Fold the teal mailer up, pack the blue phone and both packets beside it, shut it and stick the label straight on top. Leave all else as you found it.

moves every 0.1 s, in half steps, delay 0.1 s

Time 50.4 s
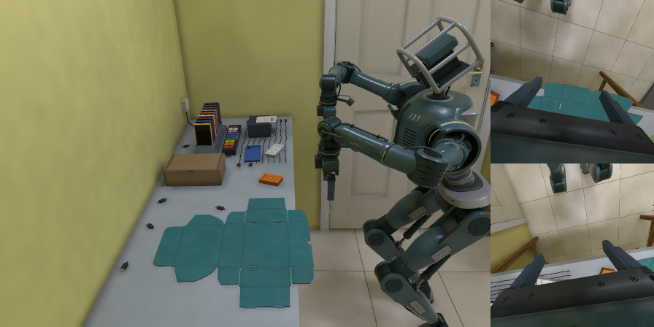C529 R572685634501600500496500400110e601641703 L557689536501600499496499400110e612644486

hold
R500496500 L500496500
R500484500e500484500 L500484500e500484500
R500468500e500468500 L500468500e500468500
R500454500e500456500 L500454500e500456500
R500446500e500452498 L500446500e500454502
R500450500e500454498 L500450500e500456502
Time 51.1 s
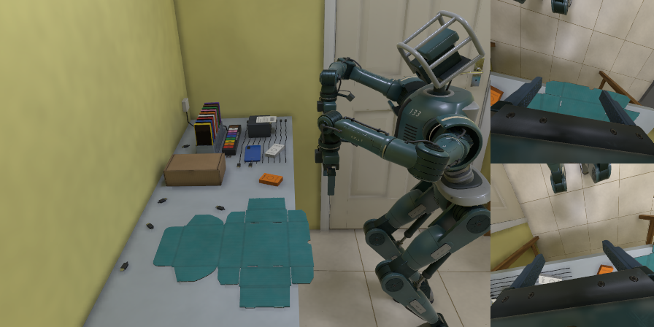C529 R572678634501600500496500400110e601635703 L557683536500600499496499400110e612638486

R500458500e500460500 L500458500e500460500
R500464500e500462500 L500462500e500460500
R500464500e500462500 L500462500e500460500
R500462500e500460500 L500462500e500462500
R500460500e500460500 L500462500e500462500
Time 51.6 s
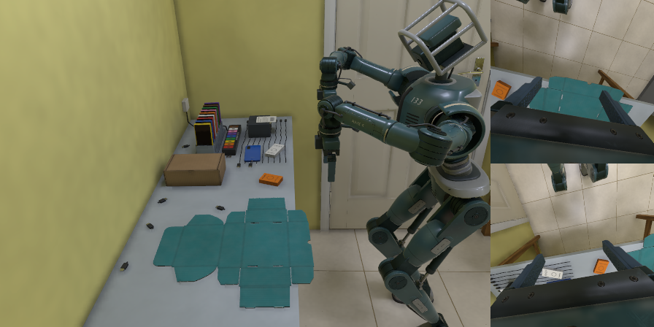C529 R572667634501600500496500400110e601624703 L557671536500600499496499400110e612627486

R500462500e500462500 L500462500e500462500
R500466500e498464500 L500466500e500462500
R500476500e498468502 L500476500e500466498
hold
hold
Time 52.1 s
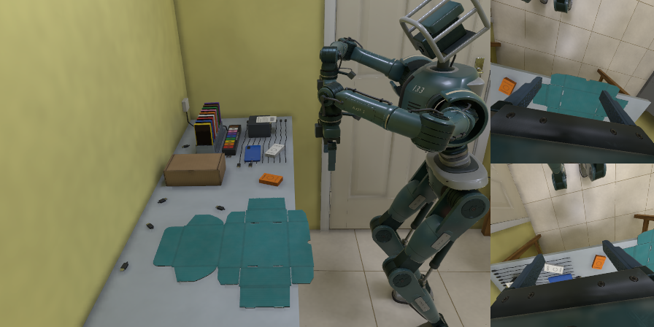C529 R572657634501600500496500400110e601614703 L557661536501600499496499400110e612617486

hold
hold
hold
hold
B501502500
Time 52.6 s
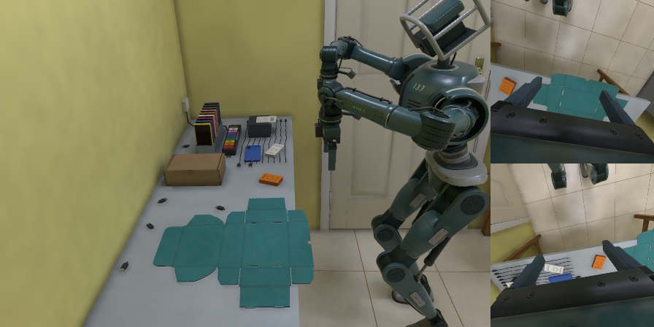C529 R572657634501600500496500400110e601614703 L557662536501600499496499400110e612616486

B502505500
B504509500
B505513500
B506516500
B507519500
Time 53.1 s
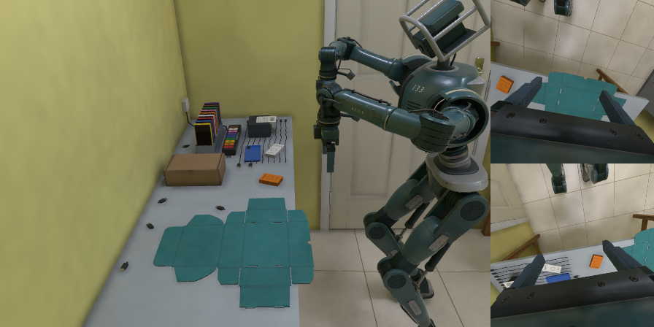C529 R570657630501600500496500400110e599614700 L555661532500600499495499400110e610616483

B509522500
B510524500
B511527500
B511530500
B512532500
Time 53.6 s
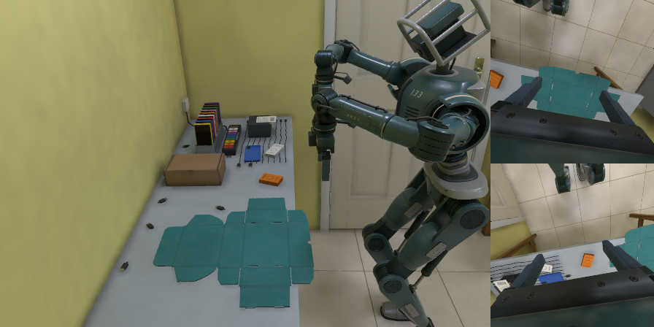C529 R565657618501600500496500400110e594614688 L549661519500600499495499400110e605616471

B513534501
B515535501
B515537500
B515538500
B515539500
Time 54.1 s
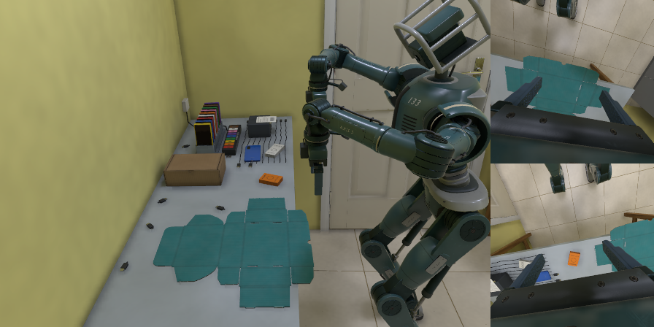C529 R556657599501600500496500400110e586614670 L541662501501600499496499400110e597616453

B516540500
B516540500
B516540500
B516540500
B516540500
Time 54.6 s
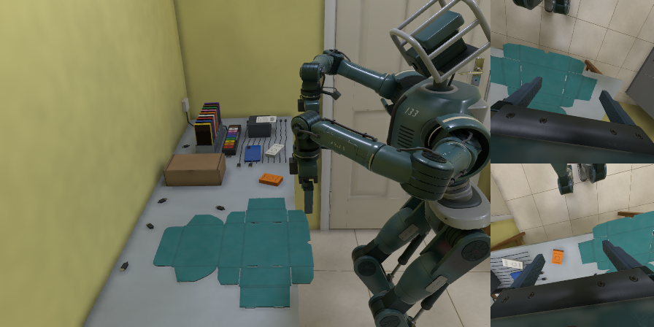C529 R547657579501600500496500400110e577614650 L532661480500600499496499400110e588616432

B516539501
B515537501
B514536500
B513534500
B513532500
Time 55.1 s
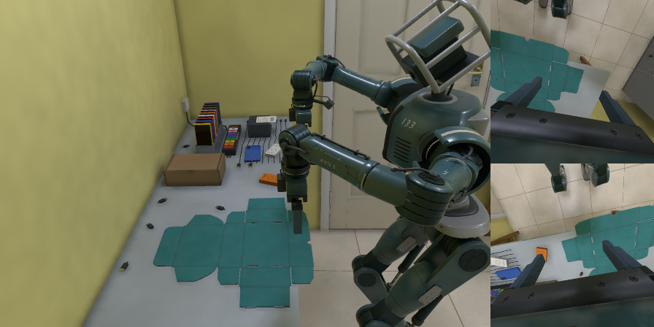C529 R538657559501600500496500400110e567614630 L523661460501600499496499400110e579616412

B512530500
B511528500
B510525500
B509523500
B508520500
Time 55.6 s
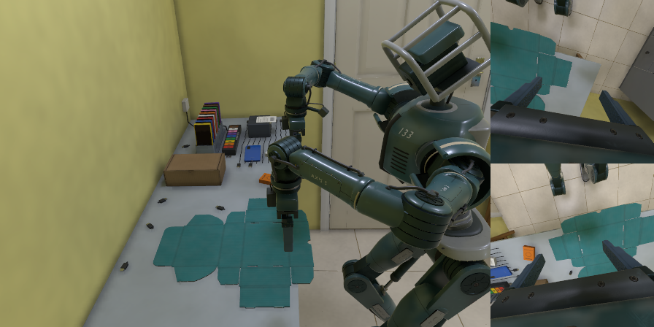C529 R531657544501600500496500400110e561614614 L517662445500600499496500400110e572616397

B506516500
B505513500
B504510500
B503506500
hold
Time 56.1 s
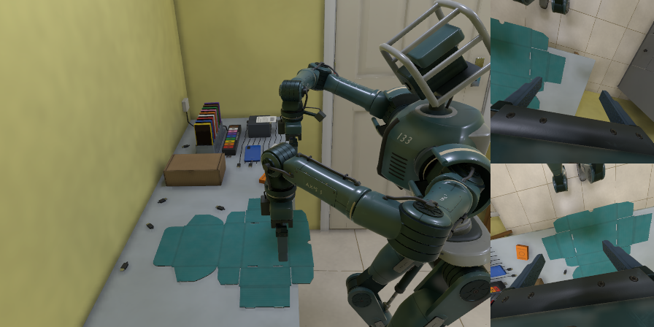C529 R528657537501600500496500400110e557614606 L513662438501600499496500400110e568616389

hold
hold
hold
hold
hold
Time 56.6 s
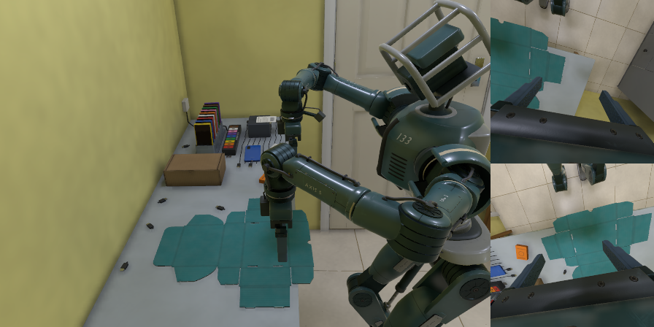C529 R528657537501600500496500400110e557614606 L513662438500600499496499400110e568616389

R502500502500500498500
R506502504498500494500
R512504506498500490500
R518506508496500486500
R522508509493498480500e506508512
R528508511491498474500e506508512
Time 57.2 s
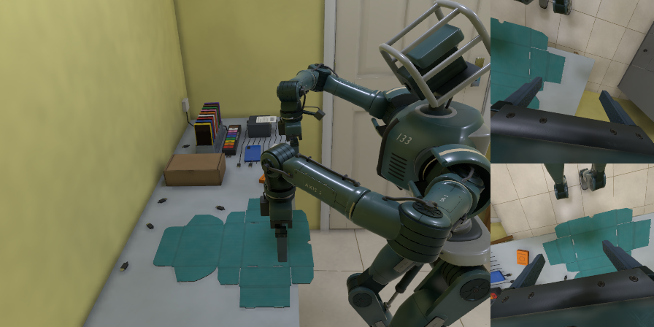C529 R531658538509600497496497400110e557615607 L513662438500600499496499400110e568616389

R534506511489498472500e508512516
R538504513487498468500e511514520
R542500515483498464500e513518522
R544494513481498461500e513518522
R546488511477498457500e515520524
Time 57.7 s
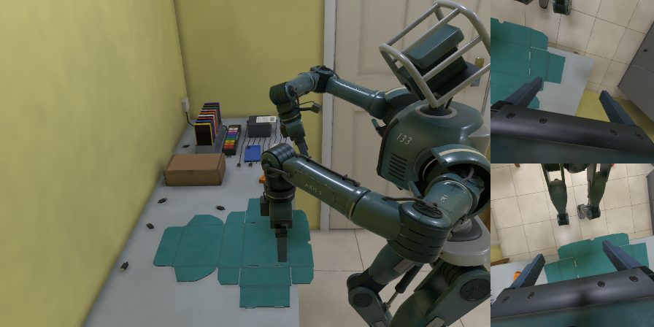C529 R541659541537592486496486401110e560618612 L513662438500600499496499400110e568616389

R540478483471514459500
R528466437469538461500
R517450401471558457500
R509434394473566447500
R499418398474570435500
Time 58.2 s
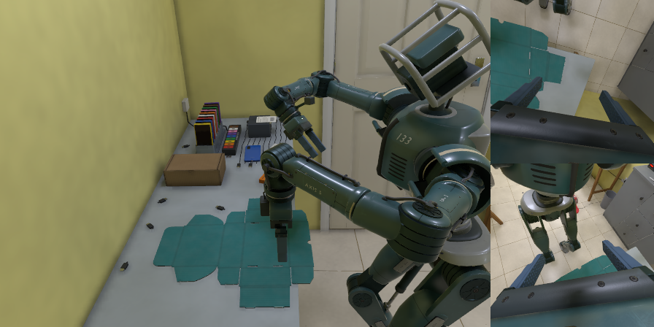C529 R549650528557565449459468414110e562624616 L513662438500600499496499400110e568616389

R483404408476570425500
R468396421478568411500
R450390433479564399500
R433392450481558388500
R415398468479552381500e500532502
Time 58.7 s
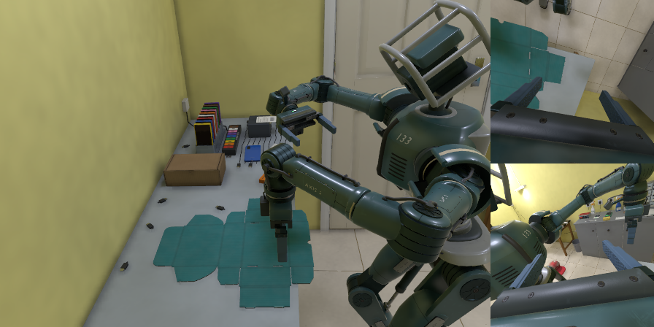C529 R541624507541509409409513460110e562629617 L513661438500600499496499400110e568616389

R398414487476546371500
R384434503474540363500
R374458515474534359500
R373488528470528355500
R379520529470526359500
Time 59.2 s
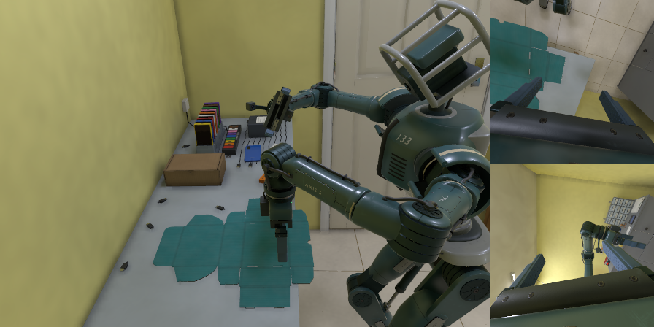C529 R512607507487469406469592474110e563636618 L513661438500600499496499400110e568616389

R393552521476526373500
R408574513485526386500
R424590510487528394500e490508488
R440600514489532396500
R461608519491534400500
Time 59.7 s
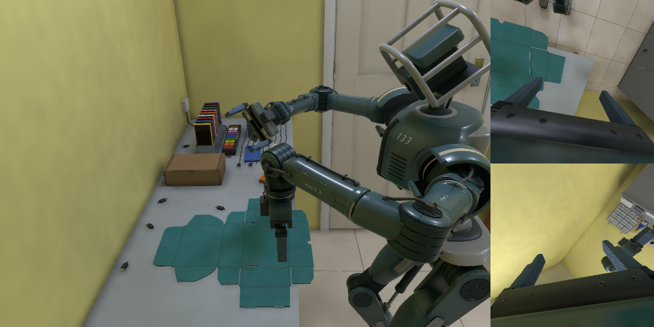C529 R487624512440494420556568453110e562639617 L513661438500600499496499400110e568616389

R479616523493534402500e492494492
R497616526495536408500e492486492
R513614530498538414500
R527610533502538418500
R539604539506538422500
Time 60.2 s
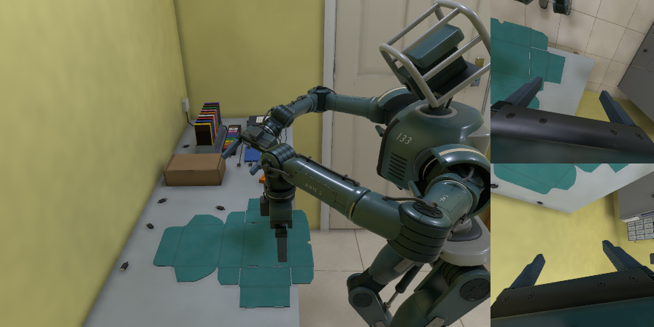C529 R485654518434547441569506428110e560639615 L513661438500600499496499400110e568616388

R549592541510538428500
R557582540512536436500
R561570540514536442500
R563558542517534446500
R563548542519532451500
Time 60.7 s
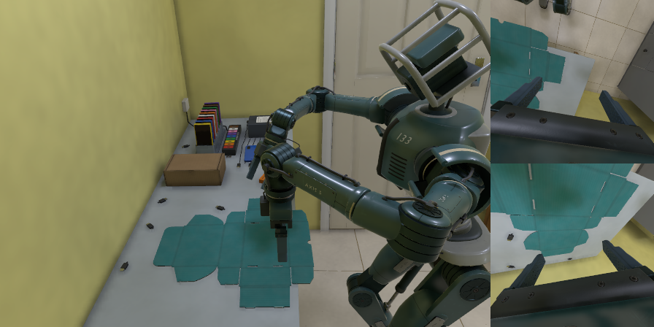C529 R500676529459585466535480409110e558638613 L513661438500600499496499400110e568616389

R561538540519528457500
R559528536519524463500
R553520535519522467500
R547516531517520472500
R539512527515516478500
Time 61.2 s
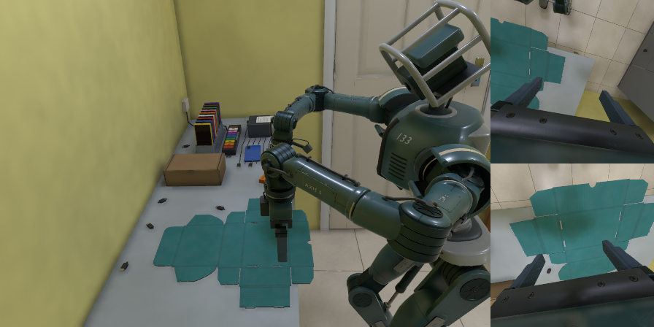C529 R515684539486598488506489401110e557636612 L513661438500600499496499400110e568616389

R533506523514514482500
R526502517512510486500
R518502514510508490500
R512502508506504494500
hold
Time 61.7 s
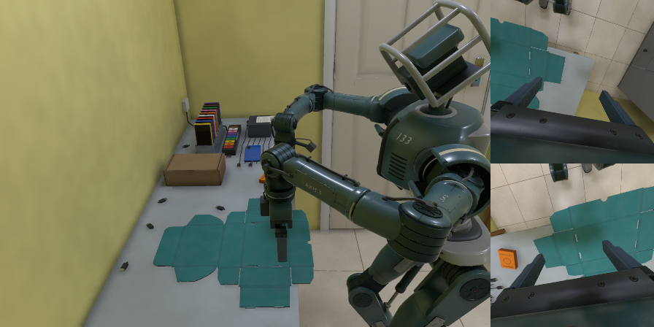C529 R522685544499600500495500400110e557635611 L513661438500600499496499400110e568616389

hold
L500502504500500500496
L505516528
L509532554500500500496
L512544574
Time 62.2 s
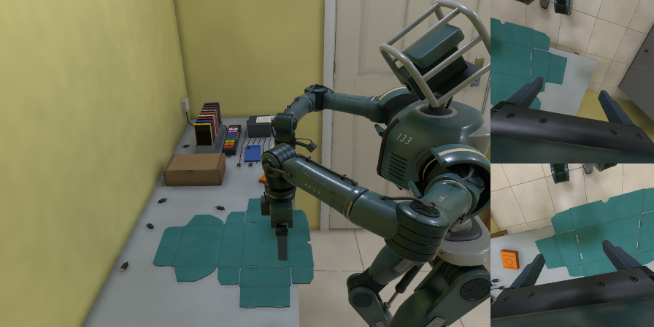C529 R523685544500600500495500400110e557635611 L514664442500600499496499400103e567616389

L512548582500500500495
L512550586
L512550586502500500496e457500543
L512550586
L514548584502502500496
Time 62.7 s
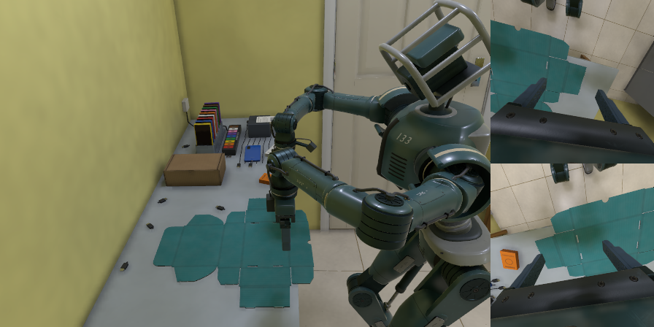C529 R523685544500600500495500400110e557635611 L517677464500600500496500400093e557618398

L512544576
L510536564
L505522538
hold
hold
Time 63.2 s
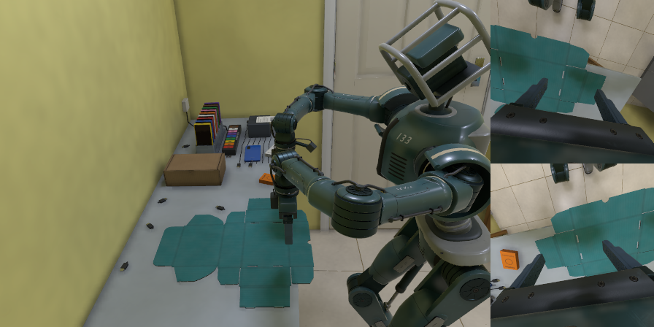C529 R523685544500600500495500400110e557635611 L520686479501600500495500400089e547620410

hold
R484520486 L476516493500500502488
R465542473 L452532487500500502475
R453558459 L437542482e490520510
R449562457 L435542482500500500474e488520514
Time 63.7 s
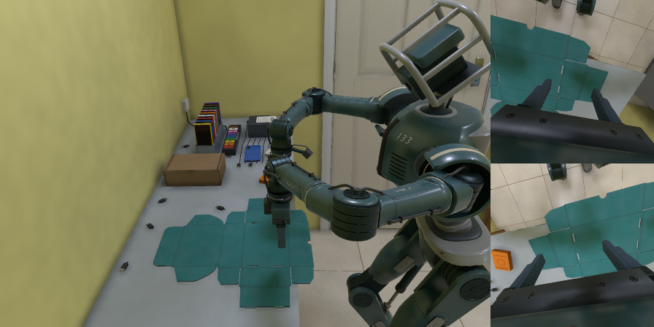C529 R518691540500600500495500400110e554637608 L513690477500600500495500400072e547622410

R449564455 L435542480e486520518
R449564455 L435544482500498500478
R447566455 L433544480
R449564455 L433544482500500502481
R459560463 L433544482
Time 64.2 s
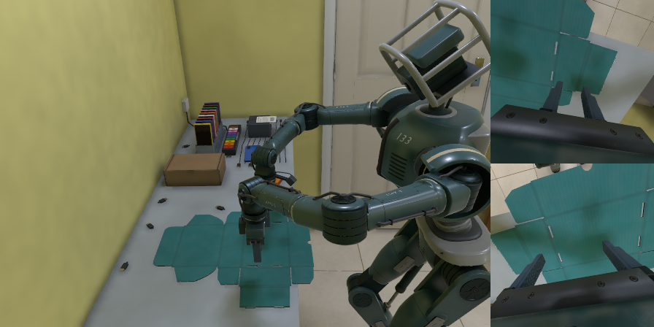C529 R505708528500600500495500400110e547645593 L496701472500600500496500400032e543628415

R469556475 L435544482500500502482
R482548486 L433542482
R492540494 L435542482500500502486
R498534498 L446546485
R500532500 L458548489
